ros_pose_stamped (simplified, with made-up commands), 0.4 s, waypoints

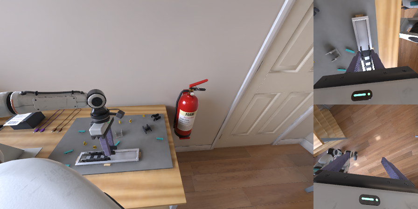R 341 -378 293, 0 0 -100, 0 -100 0, 128. L 278 389 71, -17 -11 -98, -80 -56 20, 39. Base. Head 31 37. Camera 144 45 558, 68 42 -60, 52 -85 0
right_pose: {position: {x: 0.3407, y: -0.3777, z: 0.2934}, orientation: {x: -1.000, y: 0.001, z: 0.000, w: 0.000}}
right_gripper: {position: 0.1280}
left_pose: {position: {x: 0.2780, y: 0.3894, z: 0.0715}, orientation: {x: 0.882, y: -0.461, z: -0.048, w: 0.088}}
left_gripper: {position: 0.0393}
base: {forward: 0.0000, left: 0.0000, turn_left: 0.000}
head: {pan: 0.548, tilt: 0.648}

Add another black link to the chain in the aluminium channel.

right_pose: {position: {x: 0.3407, y: -0.3775, z: 0.2939}, orientation: {x: -1.000, y: 0.001, z: 0.000, w: 0.000}}
left_pose: {position: {x: 0.2780, y: 0.3842, z: 0.0660}, orientation: {x: 0.882, y: -0.460, z: -0.047, w: 0.092}}
left_gripper: {position: 0.0296}
